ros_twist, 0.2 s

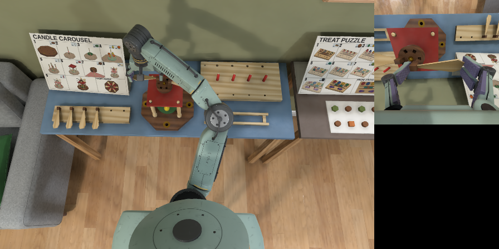R 733 182 293, 1 3 -100, 2 100 3, 106. Base. Camera 202 3 1236, 33 1 -94, 2 -100 0

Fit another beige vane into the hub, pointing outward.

twist: {linear: {x: 0.006, y: 0.004, z: -0.040}, angular: {x: -0.05, y: 0.04, z: -0.09}}
gripper: {position: 0.097}
cmd_vel: {linear: {x: 0.000, y: 0.000}, angular: {z: 0.00}}
